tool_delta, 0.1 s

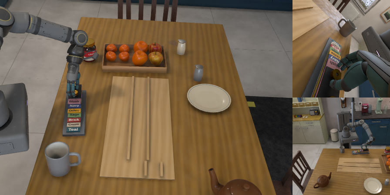R -246 951 1159, 0 100 0, -23 0 -97, 36, tips 13 15 104, 20 64 105, 6 64 105. Base. Camera 1027, 3 64 77, 100 -5 0

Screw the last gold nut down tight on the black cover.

R499499505499500461499t500500500i500500500m500500499 B500500500
